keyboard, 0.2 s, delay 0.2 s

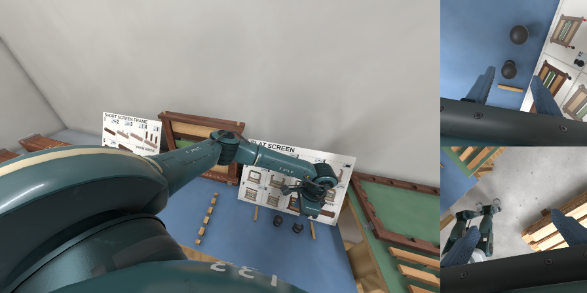R 543 104 -143, 0 100 0, 75 0 -67, 110. L 293 536 282, -1 100 0, 30 1 95, 56. Base. Head 42 38. Camera 649, 0 61 79, 100 0 0

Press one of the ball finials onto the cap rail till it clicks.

L> d3 f6 s2
